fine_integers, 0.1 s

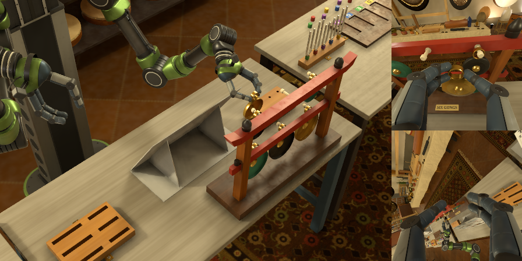R 669 -318 710, 58 34 -74, -45 -63 -64, 40, tips 0 -28 145, 12 28 147, -12 29 146. L 681 331 360, 94 3 -34, -3 -98 -17, 21, tips 0 20 144, 12 -18 146, -12 -18 146. Base. Camera 1518 -728 1587, -50 48 -72, 69 73 1
66945,-31787,70978,-23375,8806,-6108,3963,0,-2849,14533,1152,2785,14674,-1152,2863,14624,68109,33056,35977,-24724,1876,-17207,2141,0,2017,14429,1151,-1820,14633,-1151,-1848,14648,0,0,0

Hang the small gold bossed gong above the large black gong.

66935,-31804,70984,-23367,8811,-6110,3979,0,-2872,14538,1151,2796,14669,-1151,2886,14617,69309,39842,36402,-24580,1656,-17485,674,0,651,13945,1151,-635,14150,-1152,-458,14159,-23,-19,-4
